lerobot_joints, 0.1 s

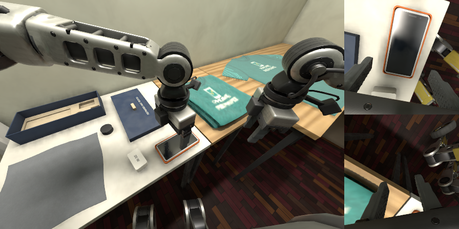R joints 108 76 -99 136 -81 93 -12, 299 -268 94, 0 0 -100, -95 31 0, 45. L joints 108 9 -100 108 105 -78 33, 324 -34 88, 0 0 -100, -89 -46 0, 93. Torso joints 287. Base. Head -6 46. Camera 120 -9 382, 69 -7 -72, -11 -99 0
{"right_j1.pos": 108.0, "right_j2.pos": 75.8, "right_j3.pos": -99.2, "right_j4.pos": 135.8, "right_j5.pos": -81.0, "right_j6.pos": 92.9, "right_j7.pos": -12.3, "right_grip.pos": 40, "left_j1.pos": 108.0, "left_j2.pos": 9.2, "left_j3.pos": -99.8, "left_j4.pos": 108.1, "left_j5.pos": 104.9, "left_j6.pos": -78.2, "left_j7.pos": 33.2, "left_grip.pos": 85, "t1.pos": 287.4, "forward.pos": 0.0, "left.pos": 0.0, "turn_left.pos": 0.0, "pan.pos": -6.1, "tilt.pos": 45.9}

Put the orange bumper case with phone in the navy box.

{"right_j1.pos": 108.0, "right_j2.pos": 75.8, "right_j3.pos": -99.2, "right_j4.pos": 135.8, "right_j5.pos": -80.9, "right_j6.pos": 92.9, "right_j7.pos": -12.3, "right_grip.pos": 40, "left_j1.pos": 107.3, "left_j2.pos": 8.6, "left_j3.pos": -100.2, "left_j4.pos": 107.6, "left_j5.pos": 104.3, "left_j6.pos": -77.8, "left_j7.pos": 33.3, "left_grip.pos": 85, "t1.pos": 287.3, "forward.pos": 0.0, "left.pos": 0.0, "turn_left.pos": 0.0, "pan.pos": -6.1, "tilt.pos": 45.9}
